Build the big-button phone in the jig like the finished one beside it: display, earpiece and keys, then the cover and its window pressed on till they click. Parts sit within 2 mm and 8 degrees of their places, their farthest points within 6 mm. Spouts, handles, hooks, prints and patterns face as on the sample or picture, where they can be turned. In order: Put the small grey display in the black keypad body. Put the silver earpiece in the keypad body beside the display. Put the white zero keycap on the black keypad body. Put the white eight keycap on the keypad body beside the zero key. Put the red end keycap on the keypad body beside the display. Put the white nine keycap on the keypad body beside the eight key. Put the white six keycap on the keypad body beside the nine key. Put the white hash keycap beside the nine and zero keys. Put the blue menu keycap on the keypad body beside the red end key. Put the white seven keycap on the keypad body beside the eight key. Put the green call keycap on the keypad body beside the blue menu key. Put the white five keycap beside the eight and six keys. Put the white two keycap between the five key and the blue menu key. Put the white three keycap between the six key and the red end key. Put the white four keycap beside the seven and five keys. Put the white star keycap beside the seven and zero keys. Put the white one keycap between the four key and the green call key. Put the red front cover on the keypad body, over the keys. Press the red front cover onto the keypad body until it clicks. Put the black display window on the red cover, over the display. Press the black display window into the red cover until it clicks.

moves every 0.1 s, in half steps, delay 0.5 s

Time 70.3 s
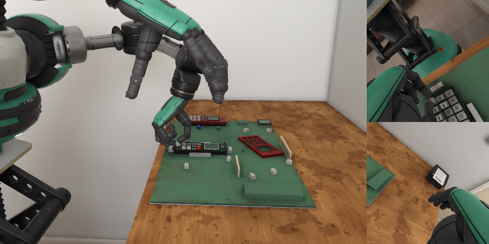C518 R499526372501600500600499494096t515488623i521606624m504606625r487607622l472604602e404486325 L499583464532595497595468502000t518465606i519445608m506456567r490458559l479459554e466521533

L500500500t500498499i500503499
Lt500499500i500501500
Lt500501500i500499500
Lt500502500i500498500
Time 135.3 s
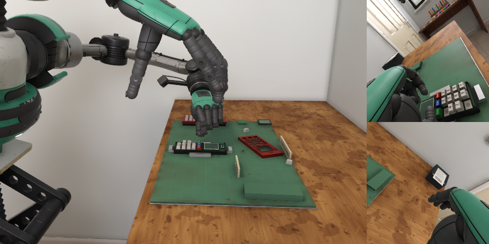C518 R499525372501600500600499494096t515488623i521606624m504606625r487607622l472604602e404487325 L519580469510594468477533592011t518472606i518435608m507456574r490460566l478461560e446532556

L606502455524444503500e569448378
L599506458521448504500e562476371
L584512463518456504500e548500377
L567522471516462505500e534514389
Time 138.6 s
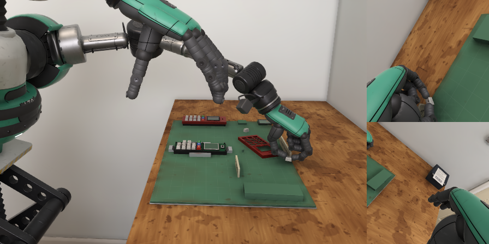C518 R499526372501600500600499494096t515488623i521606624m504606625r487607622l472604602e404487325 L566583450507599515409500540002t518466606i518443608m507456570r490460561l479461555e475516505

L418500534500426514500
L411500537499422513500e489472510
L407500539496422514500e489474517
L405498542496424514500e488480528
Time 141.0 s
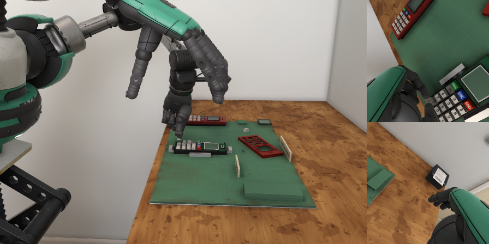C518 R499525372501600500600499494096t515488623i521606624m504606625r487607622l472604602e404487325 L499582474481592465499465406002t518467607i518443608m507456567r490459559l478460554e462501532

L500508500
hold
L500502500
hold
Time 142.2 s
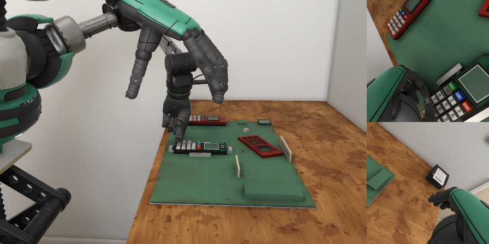C518 R499525372501600500600499494096t515488623i521606624m504606625r487607622l472604602e404487325 L499585474486593465495464407003t518467607i518443608m507456567r490459559l478460554e461501533

Lm500500505r500502503l500500503
L498496499i500499500m499500506r500502503e499490494
L500494500r500501503e497488498
L500494500m500500503l500500502e497494501
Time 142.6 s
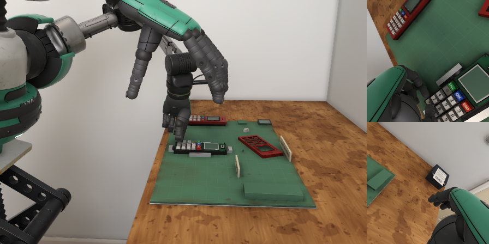C518 R499526372501600500600499494096t515488623i521606624m504606625r487607622l472604602e404487325 L499585474486593465495464407007t518470607i518440608m507456567r490459559l478460554e461502533

Lr500500502e500500500
Lm500500501
Lr500499502
Ll501501501
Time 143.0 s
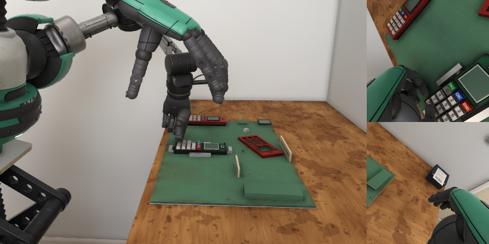C518 R499526372501600500600499494096t515488623i521606624m504606625r487607622l472604602e404487325 L499584474486593465495464407006t518468607i518438608m506456573r490461563l478460557e461500532

L499492502
L502484501
L508478505501504498500
L519480512504510498500t500503500i500497500
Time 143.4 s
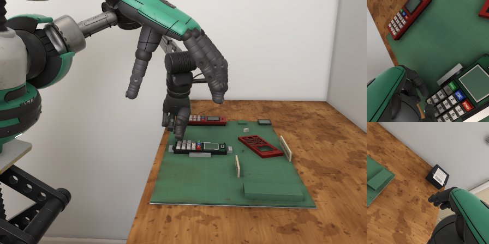C518 R499525372501600500600499494096t515488623i521606624m504606625r487607622l472604602e404487325 L499584474486593465495464407006t518468607i518438608m506456574r490460565l478460558e461500533

L534488521508516495500
L549496528510522495500
L562498536511528493500e508516498
L572498543512534491500e507520504
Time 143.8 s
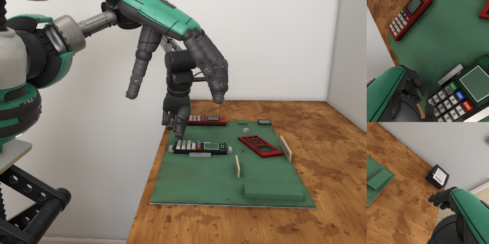C518 R499525372501600500600499494096t515488623i521606624m504606625r487607622l472604602e404487325 L499582474485593465494464407006t518468607i518438608m506456574r490460566l479461559e461499533

L581498551514538490500
L588498552514540485500e502518508
L587502554512542484500e500524514
L587500554512542484500e498522518
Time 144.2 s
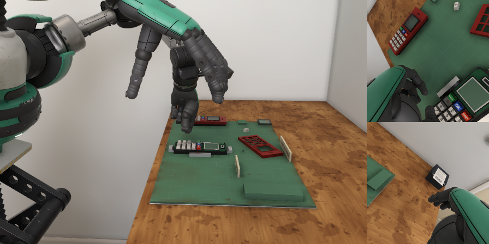C518 R499525372501600500600499494096t515488623i521606624m504606625r487607622l472604602e404487325 L507580479484595473481470406010t518471607i518435608m506456574r490460566l479461559e461500532

L585496553511540483500e493508515
Re498500499 L576500548509538482500e494520517
L566508541505534484500e495534523
L556518535504528486500e495530520
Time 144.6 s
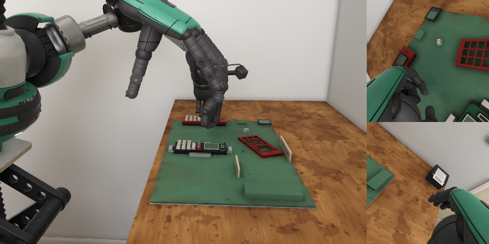C518 R499526372501600500600499494096t515488623i521606624m504606625r487607622l472604602e404487325 L524580491486598486454481413010t518471607i518435608m506456574r490460566l479461559e462505534

L542524526504520490500
L527520517503514492500
L512512507500508496500
hold
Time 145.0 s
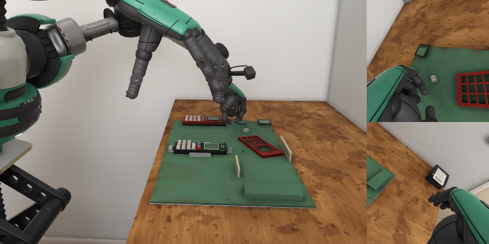C518 R499525371501600500600499494096t515488623i521606624m504606625r487607622l472604602e404487325 L541580502495600496430494429010t518471607i518435608m506456574r490460566l479461559e461509537

L500498500
hold
L500500500
L499506502
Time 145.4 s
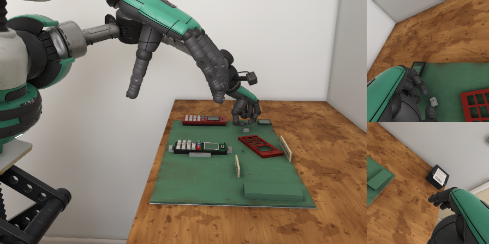C518 R499525372501600500600499494096t515488623i521606624m504606625r487607622l472604602e404487325 L549585507500600499421499439010t518471607i518435608m506456574r490460566l479461559e461512539

L497512501
L497514501501500498500
L499512502
L499510502
Lt500497500i500503500
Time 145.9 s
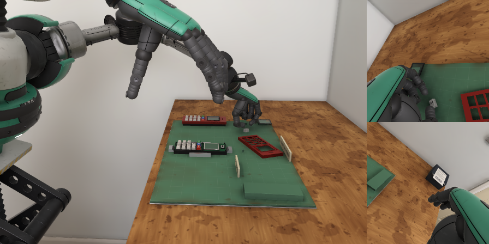C518 R499525372501600500600499494096t515488623i521606624m504606625r487607622l472604602e404487325 L549585507500600499421500439010t518471607i518435608m506456574r490460566l479461559e461512539

Lt500495500i500505500
Li500505500
Li501505500
Li501505500
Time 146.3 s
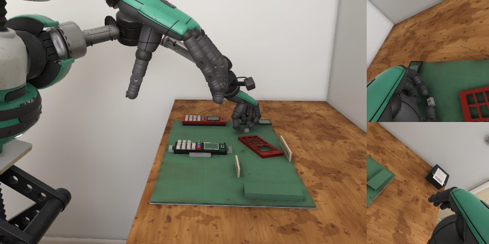C518 R499526372501600500600499494096t515488623i521606624m504606625r487607622l472604602e404487325 L549588507501600499421500439010t518471607i518435608m506456574r490460566l479461559e461514539

L500500500t500499500i501505500
Lt500502499i500501499
Lt500499498i500502498m500500498r500500498l500500499
L498500499m500500497r500500497l500500497
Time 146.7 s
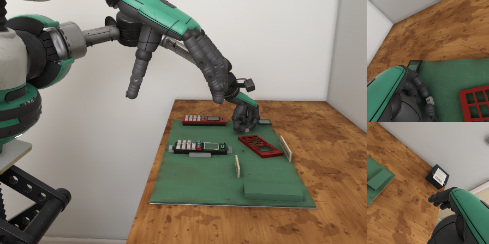C518 R499525372501600500600499494096t515488623i521606624m504606625r487607622l472604602e404487325 L549588507501600499421500439004t518466607i518439608m506456574r490460566l479461559e461514539

L498492499t500497499i500503499m500500497
L498484499m500500497r500500497l501499498
L493474493499494502500t500497499m500500497r500500497l501499498
L482470487498486503500m500500497l500499498
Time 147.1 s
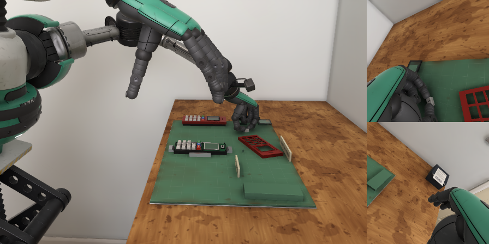C518 R499525372501600500600499494096t515488623i521606624m504606625r487607622l472604602e404487325 L549588507501600499421500439003t518467606i519443608m506456574r490460566l479461559e461514539

L466472474495476504500m500500497r500499498l500500498
L454478464494468506500e505478484
L439488450492460509500
L428496441491456511500r500499499
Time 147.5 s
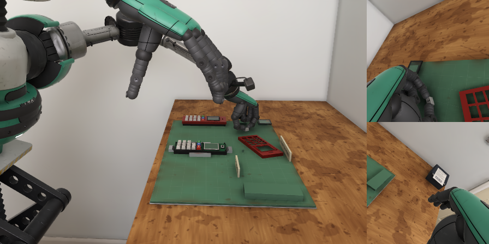C518 R499525372501600500600499494096t515488623i521606624m504606625r487607622l472604602e404487325 L548585507501600499422500438002t518466606i518443608m506456569r490460562l479460556e461513539

L418502435489452510500
L413500432488448509500
L412500433486448508500e510494480
L417502437487452506500
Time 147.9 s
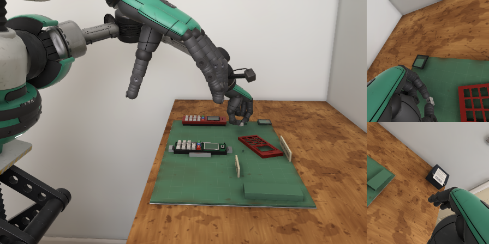C518 R499525372501600500600499494096t515488623i521606624m504606625r487607622l472604602e404486325 L541581501498600495434495425002t518466606i518443608m506456567r490459560l478460554e462509537

L430504447490458505500
L440508456490464505500
L459508467491472504500
L473508479493480503500
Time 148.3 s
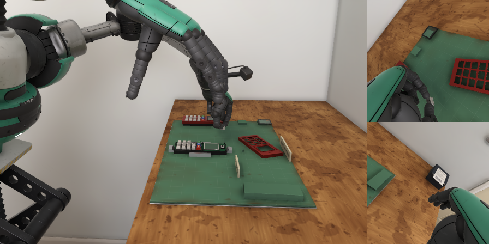C518 R500526372501600500600499494096t515488623i521606624m504606625r487607622l472604602e404486325 L522581485496599484468483407002t518466606i518443608m506456567r490458560l479460554e464509533

L485504490
hold
hold
hold
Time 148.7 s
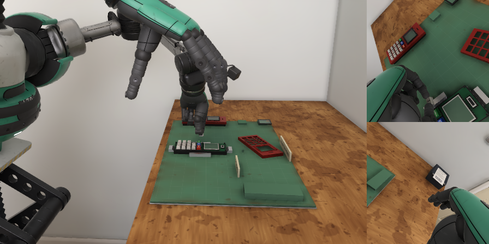C518 R499526371501600500600499494096t515488623i521606624m504606625r487607622l472604602e404486325 L511582476499597477492477403002t518466606i518443608m506456567r490458560l479460554e465509531

L501502498498498499500
L499504497
L498506499499500497500
L500508500
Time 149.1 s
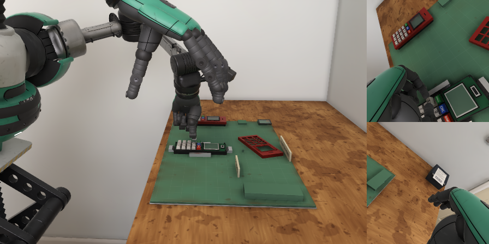C518 R499525372501600500600499494096t515488623i521606624m504606625r487607622l472604602e404486325 L508582474499597475498475403002t518466606i518443608m506456567r490458559l479460554e466510531

L500508500
L500506500
L499504502
L499504502
hold
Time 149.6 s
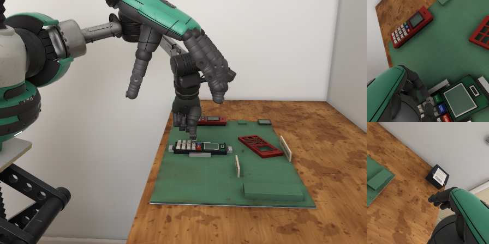C518 R499525372501600500600499494096t515488623i521606624m504606625r487607622l472604602e404486325 L509584474501597474498474403002t518466606i518443608m506456567r490458559l479460554e466510531

Lt500498499
Lt500499500i500501500
Lt500501500i500499500
Lt500502500i500498500
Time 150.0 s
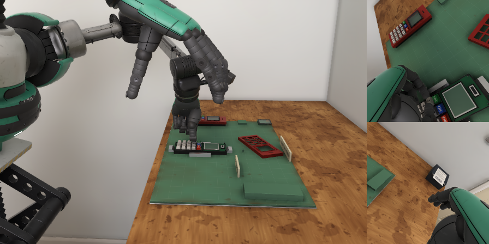C518 R499526372501600500600499494096t515488623i521606624m504606625r487607622l472604602e404486325 L509585474501597474498474403002t518466606i518443608m506456567r490458559l479460554e466511531

Lt500502500
Lt500503500i499497500
Lt500501500i499496500m500500501r500500501l500500501
Lt500499500m500500504r500501503l500501502
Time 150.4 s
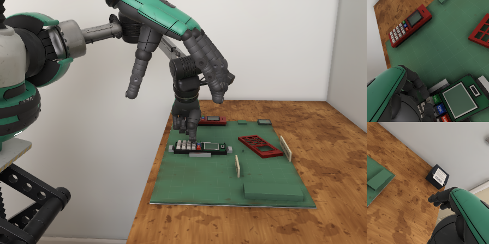C518 R499526372501600500600499494096t515488623i521606624m504606625r487607622l472604602e404486325 L508585474501597474498474403002t517466606i518443608m506456567r490458559l479460554e466511531

Li500499500m500500506r500501505l500501504
L498496499m500500505l501501504
L498492499m500500502
Lm500500502r500500502l500500502
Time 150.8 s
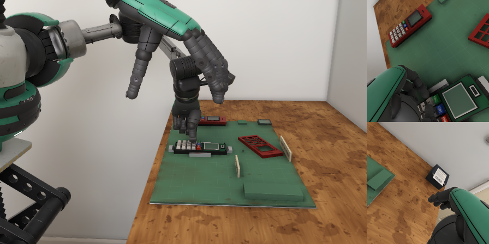C518 R499526372501600500600499494096t515488623i521606624m504606625r487607622l472604602e404486325 L509585474501597474498474403006t517469606i518440608m506456567r490458560l479460554e466511531

Ll500500501
L500500500
hold
hold
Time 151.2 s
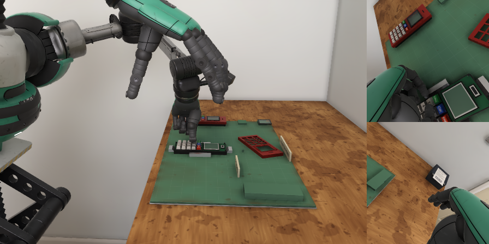C518 R499526372501600500600499494096t515488623i521606624m504606625r487607622l472604602e404486325 L508584474501597474498474403006t517468606i518437608m506457572r490459565l479461558e466511531

L500500500
L503502499
L503504499
hold
L500502500
Lt500498500i500504499
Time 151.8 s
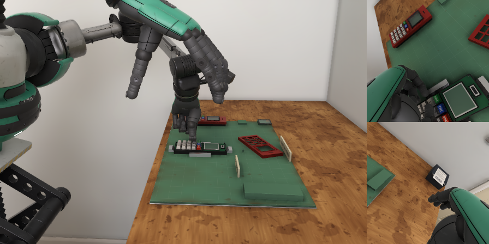C518 R499525372501600500600499494096t515488623i521606624m504606625r487607622l472604602e404486325 L509584474501597474498474403006t517468606i518437608m506457574r490459566l479461559e466511531

Lt500496500i500506500
Lt500496500i501505500
Lt500502500i501505500
Lt500500499i500502498
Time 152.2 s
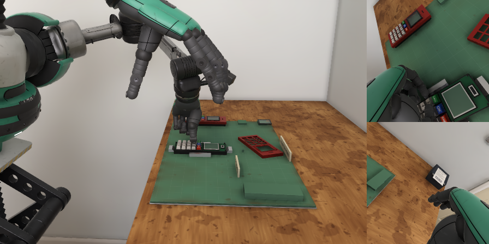C518 R499526372501600500600499494096t515488623i521606624m504606625r487607622l472604602e404486325 L509585474500597474498474403006t517468606i518438608m506457574r490459566l479461559e466511530

Lt501498498i501503497m500500498r500500497l500499498
Li500502498m500500497l501500497
Lt501496498m500500497r500500497l501500497
Lt500497499m500500497r500500497l500500498
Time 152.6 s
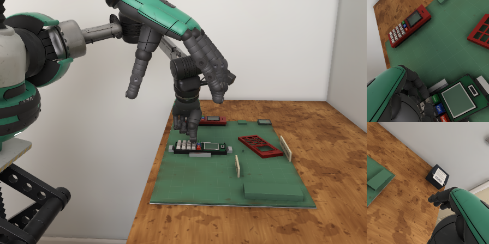C518 R499525371501600500600499494096t515488623i521606624m504606625r487607622l472604602e404486325 L509585474501597474498474403002t517466607i518442609m506457574r490459566l479461559e466511530

Lm500500497r500500497l500499498
Lm500500497l500499498
hold
Lm500499498r500499499
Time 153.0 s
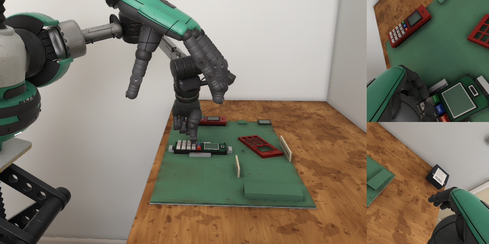C518 R499525371501600500600499494096t515488623i521606624m504606625r487607622l472604602e404486325 L509585474501597474498474403002t518466606i518443607m506457571r490459563l479461557e466511530

hold
hold
hold
hold
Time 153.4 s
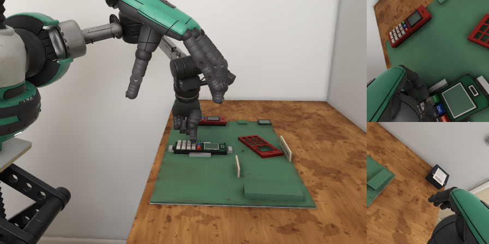C518 R499525372501600500600499494096t515488623i521606624m504606625r487607622l472604602e404486325 L509585474501597474498474403002t517466606i518443607m507457568r490459560l479460554e466511530

hold
hold
hold
L500496500500500512500
L500494500502502523500e510496480
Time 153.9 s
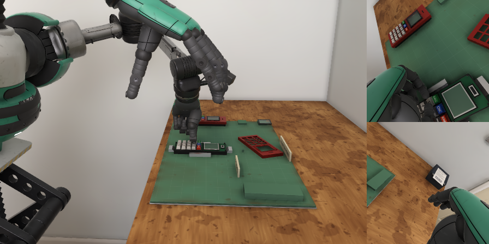C518 R499525372501600500600499494096t515488623i521606624m504606625r487607622l472604602e404486325 L509585474501597474498474403002t517466606i518443607m507456566r490459560l479460554e466511530

L502492501504502531500
L503494499505502534500
L501496498503502533500t501497498i500502500l500500499
L498500499502502527500
L500500500499502516500t500498499i500503499r499500499
L500500500
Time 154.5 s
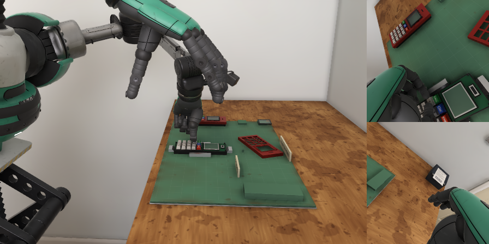C518 R499526372501600500600499494096t515488623i521606624m504606625r487607622l472604602e404486325 L508584474490596475500475403001t517466606i519443607m507456566r490459560l479460554e468511527

hold
Lt500500501i500501500
Li500501500r500500501l501500501
L497496501t500499501m500500501
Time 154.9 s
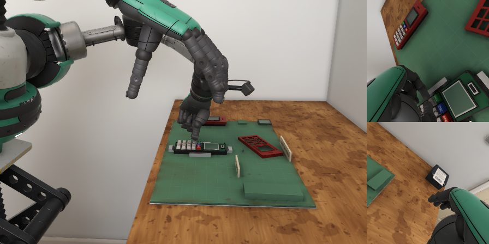C518 R499525372501600500600499494096t515488623i521606624m504606625r487607622l472604602e404486325 L508583474469592477504477403000t518463604i519445607m507456566r490459559l478460553e470513522

L497492501t500499500i500502500
L494490501
L493492500t500498500i500502500
Lt500498500m500500499r500500499
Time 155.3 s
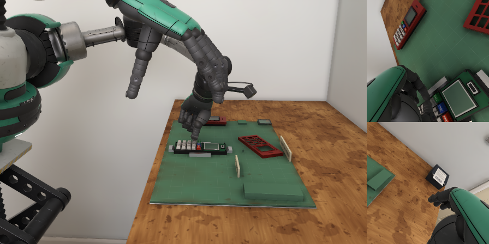C518 R499525372501600500600499494096t515488623i521606624m504606625r487607622l472604602e404486325 L508583474469592477504477403000t518463605i519446607m507456566r490459559l478460553e470513522

L497498501502500501500i500502499
Lt500498499l500500499
Li500502499
Lt500499500
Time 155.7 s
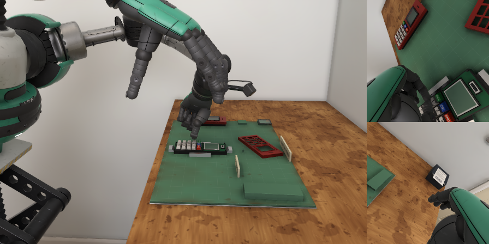C518 R499526372501600500600499494096t515488623i521606624m504606625r487607622l472604602e404486325 L507582474469592477504477403000t518462605i519448607m507456567r490459560l479460554e470512523

Li500501500m500500501l500500501
Lr500500501
L500496500
L500490500i500502499m500500501l501500501
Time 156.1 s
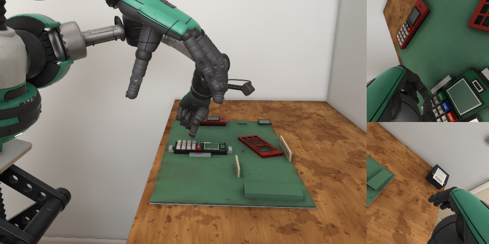C518 R499525372501600500600499494096t515488623i521606624m504606625r487607622l472604602e404486325 L507582474469592477504477403000t517461606i519448607m507456567r490459559l478460554e470512523

L503484499500502500500e497478493
L512480500502510497500e497472489
L526480500504520493500t500499500i500501500m500500501e499472483
L542490500505534492500t499508505i498491505m500500502r500500502l500500502
L559494499506546487500t498521510i497476509r500501504l500501504
L572498498506556483500t497527510i496470508m500500502r500501505l500501504
L581498499505564480500t497519505i498476505m499500505r500501503
